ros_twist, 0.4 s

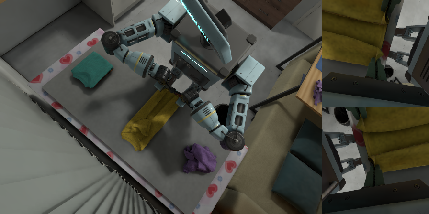R 246 -63 64, -19 11 -98, 98 1 -19, 4. L 242 71 65, -19 -13 -97, -98 0 19, 4. Base. Camera 708 81 1086, -32 -7 -95, -62 77 16

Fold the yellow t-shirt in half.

right_twist: {linear: {x: 0.067, y: 0.000, z: 0.143}, angular: {x: 0.01, y: -0.11, z: 0.00}}
right_gripper: {position: 0.000}
left_twist: {linear: {x: 0.063, y: 0.001, z: 0.141}, angular: {x: 0.02, y: -0.11, z: 0.00}}
left_gripper: {position: 0.000}
cmd_vel: {linear: {x: 0.000, y: 0.000}, angular: {z: 0.000}}
